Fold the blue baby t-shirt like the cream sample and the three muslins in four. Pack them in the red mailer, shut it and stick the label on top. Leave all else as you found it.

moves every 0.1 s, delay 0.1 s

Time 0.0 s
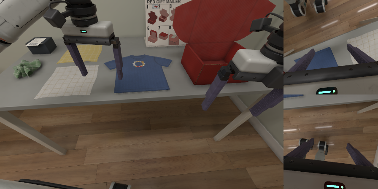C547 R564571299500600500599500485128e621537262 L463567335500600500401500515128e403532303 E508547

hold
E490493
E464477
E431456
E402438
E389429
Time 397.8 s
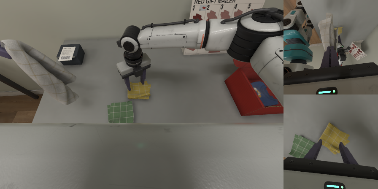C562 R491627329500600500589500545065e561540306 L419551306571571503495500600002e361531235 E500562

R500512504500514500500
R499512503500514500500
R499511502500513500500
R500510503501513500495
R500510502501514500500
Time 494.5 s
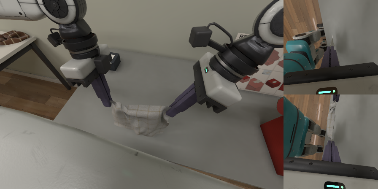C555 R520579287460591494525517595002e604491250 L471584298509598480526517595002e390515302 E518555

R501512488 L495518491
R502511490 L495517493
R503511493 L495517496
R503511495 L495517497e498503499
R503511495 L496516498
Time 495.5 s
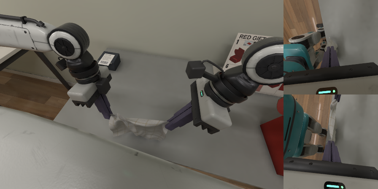C555 R521591281459591494525517595002e605494251 L469600294510597480526517595002e388521302 E518555

R504510507 L499511508
R505511509 L500512511
R506512511 L500513511500500502500
R506514512499500499500 L500514512
R506515514e495509511 L501515513499500502500
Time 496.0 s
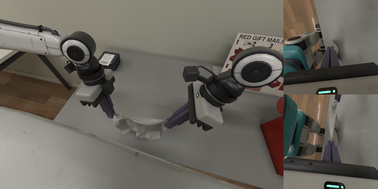C555 R522597285459591494525517595002e605498255 L470606298510597479526518595002e390523304 E518555

R506517516499500499500e494510512 L501516514
R507519517498500498500e496514513 L501518514500500502500
R508520518e500522512 L501518515500500502500
R507521520499500499500e502526511 L502518516499501502500
R507521521499500499500 L502518516
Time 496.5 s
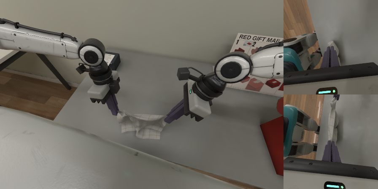C555 R524608295461592491525520595002e603509264 L472615306508597477525520595002e397526310 E518555

R508521521499500499500 L502518516500500502500
R508521521499500499500 L502518517500500502500
R508521522499500498500 L503518517499500502500e514504509
R508521523499500498500 L503517517
R507520522499500499500 L502516517500500502500
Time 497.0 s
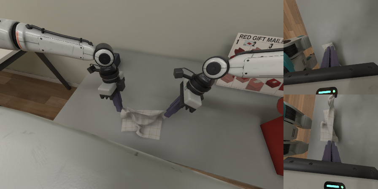C555 R527618305462592488524522594002e600518269 L474624314506597475525522594002e402529313 E518555

R507519521499500499500 L502515517
R507517520499500499500e489514509 L503514516499500501500
R507516520499500499500 L503513516499500501500
R507514520 L502511516
R507513518 L502510515
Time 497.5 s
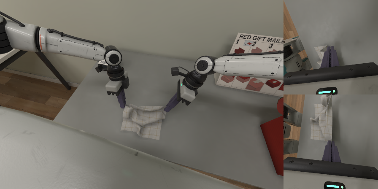C555 R530628317464592485524525594002e594530275 L476632323505596474525524594002e410534317 E518555

R507512518 L502509515
R506512518 L502509515
R507511518 L502508515
R507511518 L503508515
R507510518 L503507515e512503504
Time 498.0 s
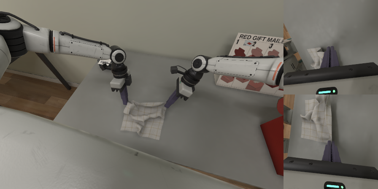C555 R532634325464592485524525594002e590537277 L478636330505596474525524594002e414537319 E518555

R506509517e486510505 L502506514e512502504
R505505511 L500504509
hold
hold
hold
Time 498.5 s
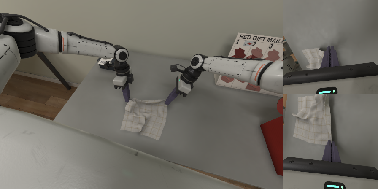C555 R534638331463592485524524594002e584542279 L479638335505596474525524594002e419538320 E518555

R502501502 L500501506
R502503504 L501502511
R501503504 L502503512
R501502503 L502503511
R501502503 L502502509
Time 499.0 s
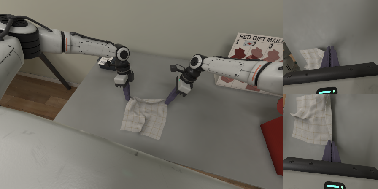C555 R534639332464592486524524594002e583543280 L480639339505596474525524594002e421539321 E518555

R501501503500500500514 L501501507500500501515
R501500503500500500507 L501500506500500501507
R501500503501500499512 L501500505501500500512
R501500503502500497500 L501501505503500500500
R501500504504499494517 L501501506506501500516
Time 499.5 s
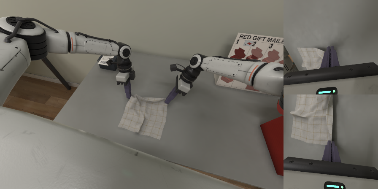C555 R534639334465593487525523594012e582543280 L481640343504597475525524594015e423540321 E518555

R501501506505499493500 L502500508507501500500
R502501507505499493517 L502501510507500500507
R503502508504499493500 L503502511506500500500
R502502508504499493505 L503502512506500500507
R502501508505500493500 L502501513507500500500e502496501
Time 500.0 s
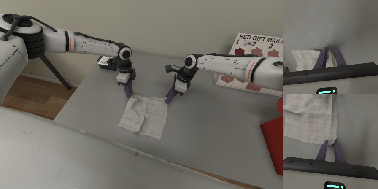C555 R535640338477597494525512596029e578539282 L482641348504599486526512596034e423539321 E518555

R502501509505500493500e495498502 L502501512506501500500e502495500
R503501509 L503501514504500500500e506497501
R503501509 L503501516502500500497e507503501
R503501509 L503501517e509504501
R503501510500500499496 L503501517500500500495
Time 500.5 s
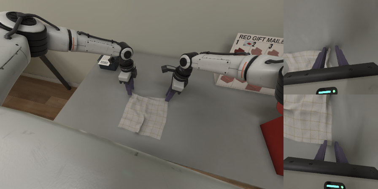C555 R537641342485599499526505597029e576540282 L483641355504600494526505596034e426538322 E518555

R502500508 L503500514500500500505
R501500505 L501500509500500500504
R501495503501500500503 L501495505
R500491500500500500506 L501491502
R500487499500500500500 L500487501
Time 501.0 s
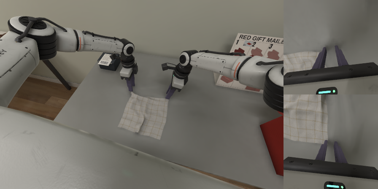C555 R537640345485599499525505597025e574541283 L484640361504600493526505596033e430540322 E518555

R500486498500500500511 L499485500500500500506
R500486498500500499500 L499486498
R499488496500500498505 L499488497501500501505
R498490493500500497500 L499490494
R498490490500500497504 L498490491501500501504
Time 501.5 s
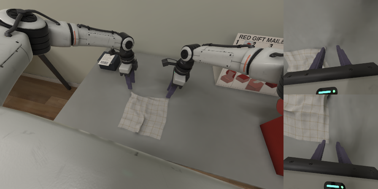C555 R537633344487599499526504597041e576536283 L484634360503600494526505596044e427536322 E518555

R498490487500500498500 L496490487
R497490485500500498505 L496490484501500500503e489487497
R496491482500499497500 L496491482501500501500
R496491480500499497504 L495491479501500501505
R496491479500500497500 L494491477501500501500
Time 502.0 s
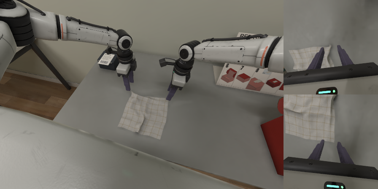C555 R536626336493600500525502597054e580525281 L482627352502600497526502597056e420528320 E518555

R496492476500500497505 L493492474501500501504
R495493474500500497500 L492493472
R494493472500500498504 L492493470501500500504
R494494470499500498500 L492494468501500501500e486491494
R495495471499500497500 L492494469e490492495
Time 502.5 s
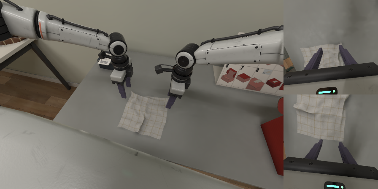C555 R533623323497600501525500597063e582517279 L478623339501600500526500597064e412525318 E518555

R496497482 L495497480e495494497
Le498499499
R500500500
hold
R499502499 L501502499500500500503
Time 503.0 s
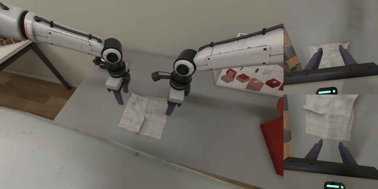C555 R532622315500600500525500597063e582513278 L476622330500600500526500597064e409523316 E518555

R496512497 L504512496
R493524495500500500503 L507523494500500500497
R492528495e496521506 L507527495
R494525496501500500497e500525505 L506525495500500500493
R496521496e499520504 L505522495
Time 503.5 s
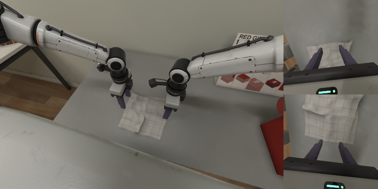C555 R529630314500600500525500597063e580519280 L479630328500600500526500597061e413527318 E518555

R497519497e497514503 L504519497
R498517499e498513502 L501516499
R499515500e501516501 L500514500
R500512500e503514500 L500512500
R500509500e502511500 L500509500
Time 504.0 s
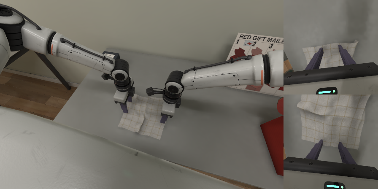C555 R528640313500600501525499597060e580528281 L480640327500600500526500597060e417532320 E518555

R500506501 L500506501
R500504500 L500504500
R500502500500500500497 L500502500
R501503500500500500490 L500502500500500500490
L500502500500500500490
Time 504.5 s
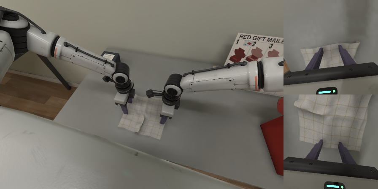C555 R528643313500600501525500597060e580532281 L480643327500600500526500597060e418534320 E518555

R501503501 L500502501500500500490
L500502501500500500490
R501503502500500500490 L500502502500500500490
hold
R501502501500500500490 L501502502500500500490
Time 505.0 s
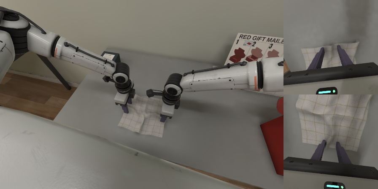C555 R528643313500600500525500597041e580532282 L480643328500600500526500597041e418534320 E518555

R501502502500500500490 L501502502500500500490
R501503502500500500494 L500502502500500500490
L500502501500500500494
R501502501500500500493 L500502501500500500490
L500502502
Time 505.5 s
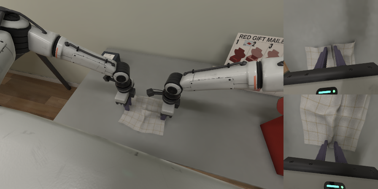C555 R528643314500600500525500597025e580532282 L480643328500600500525500597025e418534320 E518555

R501503502500500500493 L500502502500501500491
hold
R501502501500500500496 L500502501500500500497
R501502502 L500502502
R501503502500500500495 L500502502500500500495
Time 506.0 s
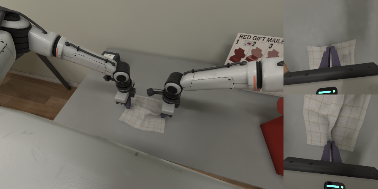C555 R528643315500600500525500597005e580533282 L481643329500600500526500597006e418535320 E518555

L500502502
R501503501 L500502502
hold
hold
hold
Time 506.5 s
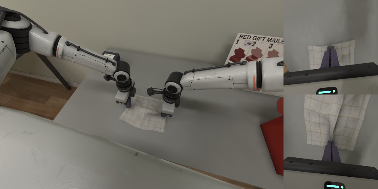C555 R528643315499600500525500597002e580533282 L481643329500600500526500597002e419535321 E518555

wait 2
R501500501 L499500501
R501497502 L499497501
R500494503 L500494501
R500492503 L500492500
R501489503501500499500 L500489500501500500500
R502486504502500499500 L501487501502500499500e498489499
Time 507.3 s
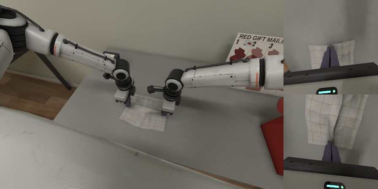C555 R529640316500600501525499597002e581531281 L481640329500600501526499597002e417533320 E518555

R502483505503500500500 L501483504502500499500
R502480506503500500500 L501480505502500500500
R501477506502500499500 L502477506502500500500
R501475507502500499500e501481497 L502476507503500500500
R502475507502500499500 L502475507503500499500
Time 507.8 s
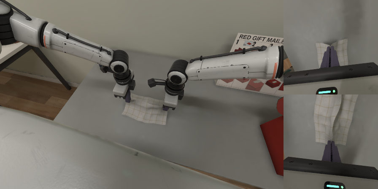C555 R529630319501600505525495597002e583525280 L481630332501600505526495596002e415528319 E518555

R502475507502500499500 L502475508502500499500
R502476507502500499500 L502476508502500500500
R502478506503500499500 L502477508503500500500
R501481505 L502480506503500499500
R501484505502500500500 L501484505502500499500
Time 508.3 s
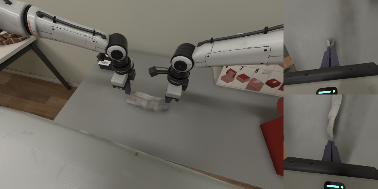C555 R530617323503599510525489596002e584516278 L482617336503599510526490596002e412521317 E518555

R501488504503500499500e500489497 L501489504502500499500e498492497
R501493502503500499500e498490498 L501493503503500500500
R500497501502500499500 L500496501503500500500
R500499501502500500500 L500499501502500499500
R500501500503500500500 L500502501502500499500
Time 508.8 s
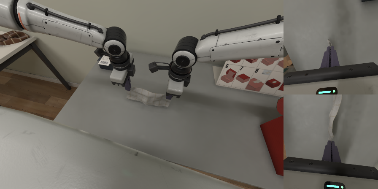C555 R531612324504599515525485596002e584512277 L483612337504599515526485595002e411518316 E518555

R500502500503500499500 L500503500502500499500
R500504498502500499500 L500504498503500499500
R499507497503500499500 L499506497503500499500
R498510494503500500500 L499510494503500500500
R498513493503500500500 L498513492503500500500
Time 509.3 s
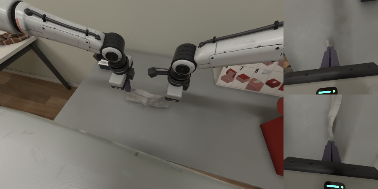C555 R530615323505598520525480595002e583511277 L483615336505598519525480595002e410519316 E518555

R498514491503500499500 L498514491503500499500
R497514490503500499500 L497514491503500499500
R497514490 L497514490
R498515489 L497515489
R497515488e494504503 L497515488
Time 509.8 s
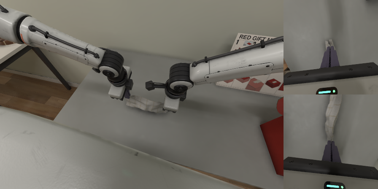C555 R529622318506597524525476594002e582513278 L481622331506597524525476594002e410523316 E518555

R496515487 L497515486
R496514486 L496515486
R496514485 L496515486e495516500
R497514486 L496513486e494517499
R496513487 L496512486
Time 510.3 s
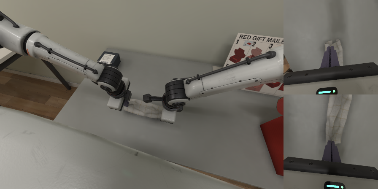C555 R527630311506597524525476594002e579517280 L479631324506597523525476594002e409529317 E518555

R496511486 L497511486
R497509487 L497509488
R497509488 L496509488
R497509488 L496509487
R497508488 L497508488
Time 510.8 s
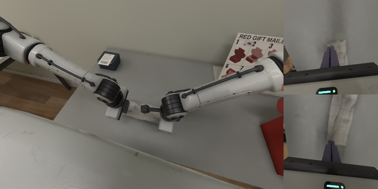C555 R525636304506597524525476594002e578520281 L477636317506597524525476594002e409534317 E518555

R497506488 L498507488
R497506488 L497506488
R497505489 L497505489
R498503493 L498502493e495507498
Le497506498
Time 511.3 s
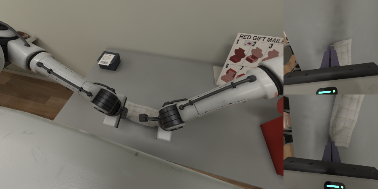C555 R524639297506597524524476594002e576524282 L476639310506597523525476594002e408539316 E518555

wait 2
L500500501
R500500500500500500515 L500500500500500500514
R500500499500500500507 L500500499500500500507
R500500498499500500511 L499501498499500500511
R499501496497500500500e499497500 L499501497497500500500
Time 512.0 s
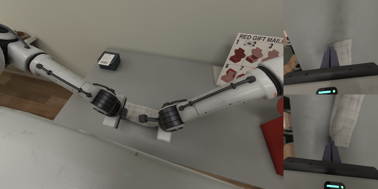C555 R524639297506597523524476594003e576524282 L476639310506597523525476594002e408540316 E518555

R498501495495500501506e499496500 L498501495495500501511
R498501494494500502500 L498501494494500502500
R499501493494500502506 L499501493494500502515
R498502491494500502500 L499502491494500501500
R497502491494500501505 L498502491494500501505
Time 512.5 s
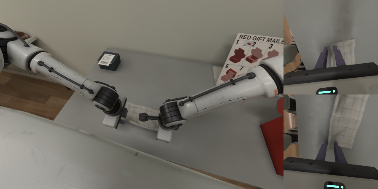C555 R523640294503599514525486596025e577524282 L475640307504599514526486596025e408539316 E518555

R497502491494500501500 L497501491494500502500
R497501490495500502500 L498501491494500502500
R498501489497500501500 L497501490
R497501488 L497501488
R497501488 L496501488
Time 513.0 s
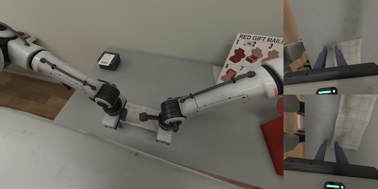C555 R521641289501600506525494597030e578525281 L473641302501600505526495596030e408539316 E518555

R497501489500500500496 L497500489500500500496
R498500491 L498500491
R499499495 L498500494
R499496498 L499496497500500500503
R500492499500500500506 L500492499500500500506e501492501
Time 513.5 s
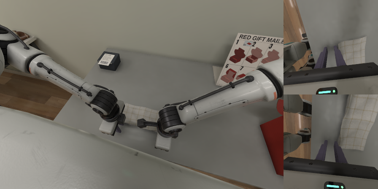C555 R520641284501600506525494597026e577525282 L472641297501600505526495596026e408540316 E518555

R500487500 L500487500
R499485501500502500510e500487498 L498484502500500500507
R497487505499509501500e500490498 L491483506499500499500
R495491509499515501513 L485483509498500498500
R494493512499518501500 L483483510498500497500
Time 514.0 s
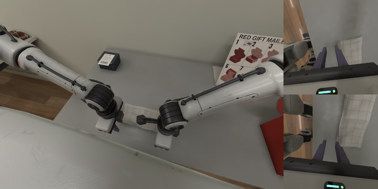C555 R520634285501600505531495595036e578520281 L470634298502600505526495596033e404534314 E518555

R494493512499518500504 L483483511499500497500e468493476
R494493511499518500500 L483484511499500498500e471497476
R494492511500518501505 L483484511498500498503
R495493511500518501500 L483484511498500498500
R494493511499517501504 L484484511499500498504
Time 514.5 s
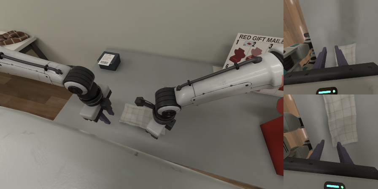C555 R516630291501600503561496579049e577520281 L461625304507600501526497597033e386531301 E518555

R494493511499517501500 L484484511499500498500
R494493511500518501504 L483484511498500498500
R494493510500518500500 L483484511498500498500
R495493510499518500504 L483484511499500498500
R495492511499517501500e496496500 L483484510498500497500
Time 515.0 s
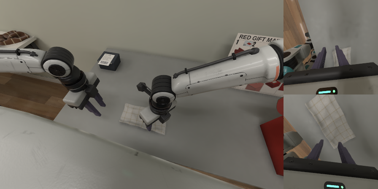C555 R513626297501600502585498552061e575520282 L451615310512599498526498597037e373531285 E518555

R494493511500517501505 L483484510498500497503
R494493512500518501500 L483484510499500498500
R495494510499516501500 L486486509499500499500
R497496505 L492492505499500499500
R499499501500502500500
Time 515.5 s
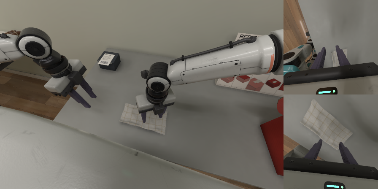C555 R510622303500600500597500525066e574519282 L443607315517599496526500597040e369533277 E518555

L500500500
hold
hold
hold
R493508505500507500500
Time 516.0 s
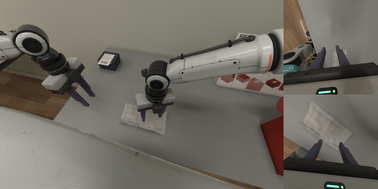C555 R510622303500600500597500523066e573519282 L443606316517598496526500597040e369533277 E518555

R487516510500514500505
R485520512500516500500
R486518511500516500503
R489517509501516500500e482511504
R491517507501516500500e487509502
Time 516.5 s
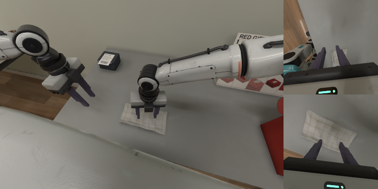C555 R504630307500600500600500501071e566526284 L443606316517598496526500597040e369533277 E518555

R493516505500516501500
R496515503500514500500e497516501
R498514502501509500500e500517501
R499515501e500516500
R500513500e500511500
